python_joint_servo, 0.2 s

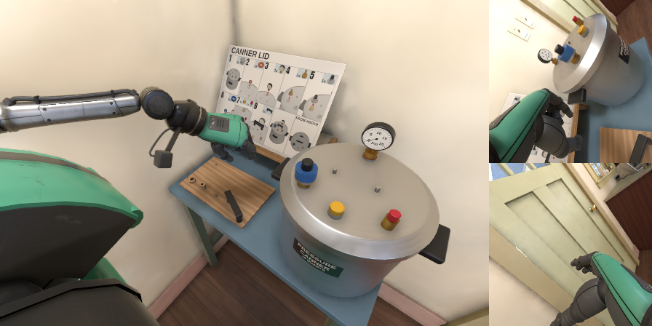R joints -35 0 41 140 31 -20 78, 365 -452 282, 96 22 -16, 23 -97 6, 96, tips 15 -12 123, 21 106 124, 4 106 125, -13 107 122, -28 104 102. L joints 74 108 -77 132 105 -33 -48, 405 318 261, 35 8 -93, -53 84 -12, 21, tips 15 -22 124, 15 -72 126, 6 -43 74, -10 -41 66, -22 -39 59. Torso joints 249. Base. Head 38 38. Camera 120 53 606, 55 48 -68, 61 -79 -7
right.servo_j([-0.616, 0.005, 0.723, 2.451, 0.541, -0.351, 1.361])
right.gripper.move(0.096)
right.move_thumb(0.015, -0.012, 0.123)
right.move_index(0.021, 0.106, 0.124)
right.move_middle(0.004, 0.106, 0.125)
right.move_ring(-0.013, 0.107, 0.122)
right.move_little(-0.028, 0.104, 0.102)
left.servo_j([1.290, 1.884, -1.336, 2.308, 1.827, -0.571, -0.834])
left.gripper.move(0.021)
left.move_thumb(0.015, -0.022, 0.124)
left.move_index(0.015, -0.072, 0.126)
left.move_middle(0.006, -0.043, 0.074)
left.move_ring(-0.010, -0.041, 0.066)
left.move_little(-0.022, -0.039, 0.059)
torso.move(0.249)
base.move(0.000, 0.000, 0.000)
head.move(0.659, 0.661)

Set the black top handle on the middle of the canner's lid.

right.servo_j([-0.614, 0.004, 0.722, 2.451, 0.540, -0.352, 1.361])
left.servo_j([1.169, 1.913, -1.417, 2.320, 1.555, -0.369, -0.580])
left.move_thumb(0.016, -0.022, 0.124)
left.move_ring(-0.010, -0.041, 0.065)
left.move_little(-0.021, -0.039, 0.059)
